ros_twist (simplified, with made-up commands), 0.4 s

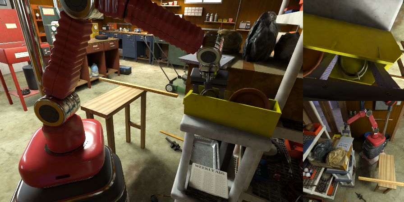R 630 -113 501, 39 35 -85, -73 68 -6, 86. Camera 191 -666 815, 28 85 -45, 96 -29 3

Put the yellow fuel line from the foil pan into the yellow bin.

twist: {linear: {x: 0.003, y: 0.005, z: -0.023}, angular: {x: -0.02, y: 0.01, z: 0.00}}
gripper: {position: 0.084}
